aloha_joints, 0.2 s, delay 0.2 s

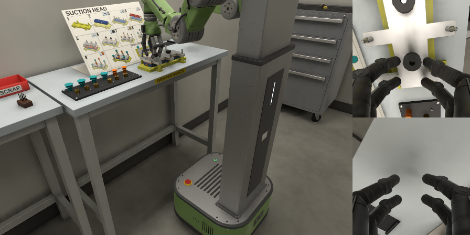R joints 4 -26 72 70 115 154 -19, 444 -223 955, 0 0 -100, -64 77 0, 33, tips 19 -24 147, 18 25 147, -18 24 147, -18 -24 147. L joints -16 -36 64 86 117 151 124, 377 115 925, 0 0 -100, -99 16 0, 33, tips 18 25 147, 18 -24 147, -18 -24 147, -18 24 146. Torso joints 766. Base. Camera -509 877 1258, 60 -62 -51, -72 -69 -2
[-0.271, -0.625, 1.115, 1.504, 2.049, 2.635, 2.162, 0.26, 0.018, 0.025, 0.147, 0.018, -0.024, 0.147, -0.018, -0.024, 0.147, -0.018, 0.024, 0.146, 0.070, -0.454, 1.250, 1.215, 2.005, 2.687, -0.334, 0.26, 0.019, -0.024, 0.147, 0.018, 0.025, 0.147, -0.018, 0.024, 0.147, -0.018, -0.024, 0.147, 0.766, 0.000, 0.000, 0.000]

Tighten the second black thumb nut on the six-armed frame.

[-0.274, -0.634, 1.117, 1.508, 2.050, 2.633, 2.274, 0.26, 0.018, 0.025, 0.146, 0.018, -0.024, 0.147, -0.018, -0.024, 0.147, -0.018, 0.024, 0.146, 0.070, -0.453, 1.249, 1.216, 2.006, 2.686, -0.334, 0.26, 0.019, -0.024, 0.147, 0.018, 0.025, 0.147, -0.018, 0.024, 0.147, -0.018, -0.024, 0.147, 0.766, 0.000, 0.000, 0.000]
